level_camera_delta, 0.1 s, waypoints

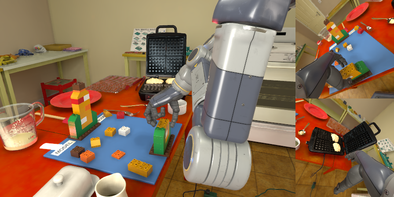R 356 174 1101, 0 100 0, -78 -1 62, 96, tips 15 -12 123, 21 106 124, 4 106 125, -13 107 122, -28 104 102. L 41 319 614, 0 100 -1, 96 0 -27, 44, tips 16 -17 124, 24 -76 125, 8 -75 124, -10 -42 58, -22 -41 52. Base. Camera 414, -1 35 94, 100 2 0

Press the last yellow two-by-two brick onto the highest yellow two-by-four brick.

R499501500500499499500t500500500 L486472508501499501501t499501501i500500501m499500501r500501505l501501503 B500500500
